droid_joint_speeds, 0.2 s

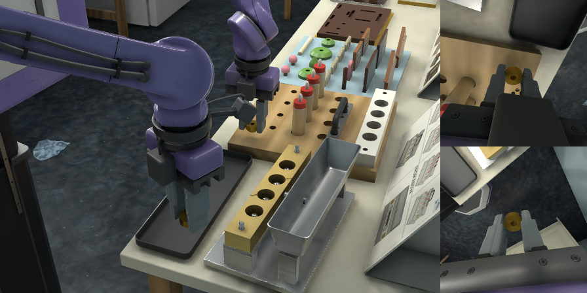R joints 125 17 49 91 105 77 -43, 518 -74 198, 0 1 -100, 96 -27 0, 26. L joints 148 32 -8 128 111 29 129, 366 338 65, 0 0 -100, -98 -21 0, 27. Torso joints 817. Base. Camera 901 -550 724, -47 68 -57, 83 55 -3

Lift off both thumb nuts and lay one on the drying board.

[0.03, -0.01, 0.00, 0.05, -0.02, -0.03, 0.11, 1.00, 0.01, -0.01, -0.02, 0.03, -0.02, -0.03, 0.03, 1.00, 0.000, 0.000, 0.000, 0.00]
